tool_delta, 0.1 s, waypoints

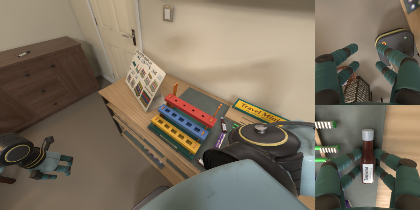R 576 600 175, -1 100 1, 76 1 -65, 18, tips 19 -16 130, 19 18 130, -19 20 130, -19 -19 130. L -390 520 112, 0 100 -1, 97 1 24, 31, tips 19 23 131, 19 -24 131, -19 -24 131, -19 24 131. Base. Head -33 48. Camera 627, 0 74 67, 100 0 0

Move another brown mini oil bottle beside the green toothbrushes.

R500500500498500500505t500497500i500504500m500504500r500497500 L500499500500501500499t500499500i500500500m500500500r500500500 B500500500 E502500
